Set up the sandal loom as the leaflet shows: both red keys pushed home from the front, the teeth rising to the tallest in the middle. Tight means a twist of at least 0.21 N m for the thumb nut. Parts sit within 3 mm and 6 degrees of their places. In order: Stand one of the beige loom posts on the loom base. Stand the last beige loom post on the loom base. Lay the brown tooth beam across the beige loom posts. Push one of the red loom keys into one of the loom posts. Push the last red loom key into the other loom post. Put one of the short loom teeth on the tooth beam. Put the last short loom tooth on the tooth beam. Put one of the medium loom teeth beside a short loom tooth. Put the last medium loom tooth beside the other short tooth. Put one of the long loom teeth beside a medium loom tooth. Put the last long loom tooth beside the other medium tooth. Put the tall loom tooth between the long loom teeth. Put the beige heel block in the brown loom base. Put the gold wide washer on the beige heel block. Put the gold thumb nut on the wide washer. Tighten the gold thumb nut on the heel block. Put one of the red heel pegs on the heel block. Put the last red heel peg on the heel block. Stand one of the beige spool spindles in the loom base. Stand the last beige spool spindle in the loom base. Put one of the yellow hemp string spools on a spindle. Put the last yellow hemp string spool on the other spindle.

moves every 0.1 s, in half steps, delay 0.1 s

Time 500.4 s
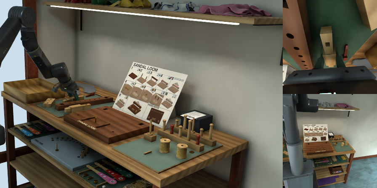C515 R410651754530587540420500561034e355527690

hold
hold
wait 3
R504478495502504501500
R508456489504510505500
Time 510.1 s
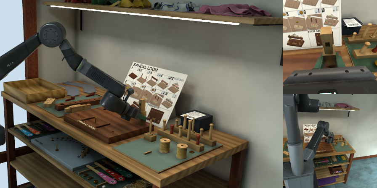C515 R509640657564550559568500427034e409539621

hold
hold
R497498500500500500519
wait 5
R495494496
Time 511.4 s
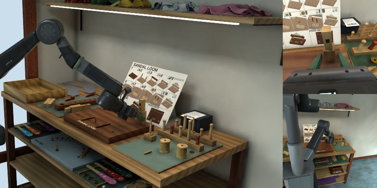C515 R505637653563550559568500427053e407536619

R442480501490500510500
R426490532483500520504
R414502555476500529500
R409504565470500533500
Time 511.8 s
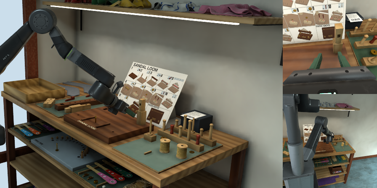C515 R492634655557562554568501426053e400525621

R413504567468500536500
R415502564467500538500
R412504564463502540500
R407504565460502543500
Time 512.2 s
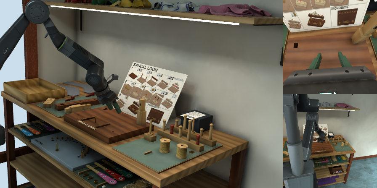C515 R473636669537585537568502427057e389517638

R405502567459502544500
R405502564459502544500
R404500565458502543500
R402498564459500544500
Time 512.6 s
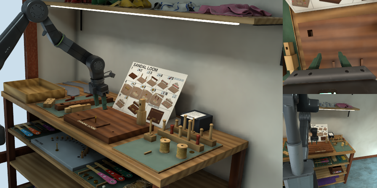C515 R453636682508599509566501425057e382517653

R404496565463500542500
R404496565464500541500
R404494568467502538500
R408494566469502534500
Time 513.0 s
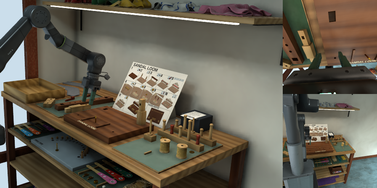C515 R433635696478596481566500425057e379524668

R425494554478500526500
R443496540486500519500
R462498527
R476500519496500505500
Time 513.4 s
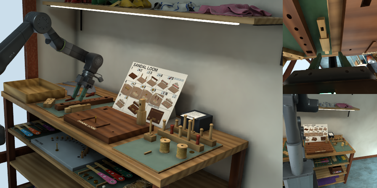C515 R418635707463587468565500424057e377532679

R486498509
hold
hold
hold
hold
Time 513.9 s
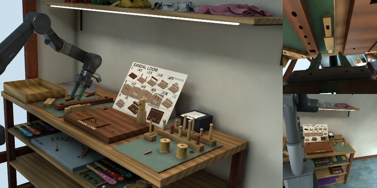C515 R416635708462586467565500424057e376533681

hold
R501500498
hold
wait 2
R498522499
